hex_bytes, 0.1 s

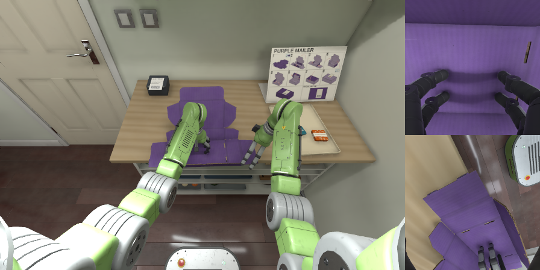R 216 668 435, -24 97 8, -41 -2 -91, 126, tips 18 -101 127, 18 102 129, -18 102 129, -18 -102 129. L -30 740 474, 0 100 1, -100 0 -4, 70, tips 19 43 147, 18 -43 147, -18 -43 147, -18 43 147. Base. Head 0 53. Camera 758, 0 80 60, 100 0 0

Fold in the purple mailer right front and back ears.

7F17AE8357A57CD6B300080080080080080080080080080080080080080080080080080080067A800800800800800800800800800800800800800800800800800
